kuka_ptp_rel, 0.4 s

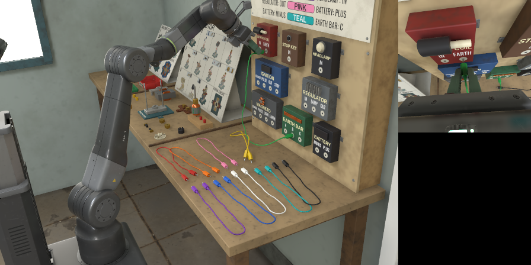R joints -24 33 35 -19 71 25, 736 164 1175, 71 -2 -71, -3 -100 0, 13. Torso joints 261. Base. Camera -46 -1096 1541, 36 83 -42, 91 -42 -6

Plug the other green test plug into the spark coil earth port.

PTP_REL {A1 0.33, A2 1.29, A3 -2.07, A4 0.32, A5 0.65, A6 -0.58}
GRIP(0.3)
